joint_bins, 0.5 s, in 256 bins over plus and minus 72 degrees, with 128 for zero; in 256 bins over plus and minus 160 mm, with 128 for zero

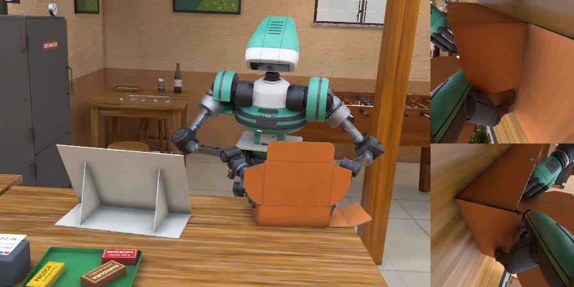R joints 51 26 -58 95 55 -41 -75, 569 50 831, 76 17 -62, -28 96 -8, 9, tips 14 36 122, 21 61 125, 4 59 123, -13 59 122, -27 61 109. L joints 2 49 -4 111 65 -42 -89, 527 285 802, 74 18 -65, -16 98 9, 0, tips 16 -42 122, 20 -55 124, 4 -52 123, -13 -52 122, -28 -54 109. Torso joints 221. Base. Camera 2089 284 1461, -93 -24 -26, -26 96 4

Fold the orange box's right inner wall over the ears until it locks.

128 125 124 126 116 124 131 0 124 115 134 128 134 131 128 132 130 128 128 128 128 128 128 128 128 128 128 128 128 128 0 128 128 128 128 128 128 128 128 128 128 128 128 128 128 128 128 128 128 128
